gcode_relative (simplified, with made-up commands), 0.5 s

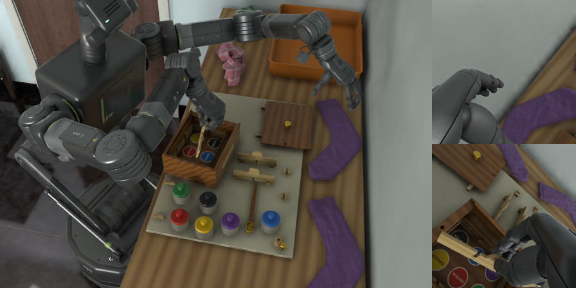R 370 86 169, -23 -10 -97, 89 37 -25, 0, tips 15 38 124, 24 53 126, 6 54 125, -10 43 56, -22 42 51. L 660 322 222, 0 0 -100, -100 0 0, 96, tips 15 12 123, 21 -106 124, 4 -106 125, -13 -107 122, -28 -104 102. Camera 867 -646 1074, -35 56 -75, 85 53 0

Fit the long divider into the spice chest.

T1 G91 G1 X-11.2 Y-2.5 Z-7.1 A-0.4 B1.4 C0.1 S0.0
T2 G91 G1 X0.5 Y0.1 Z-0.4
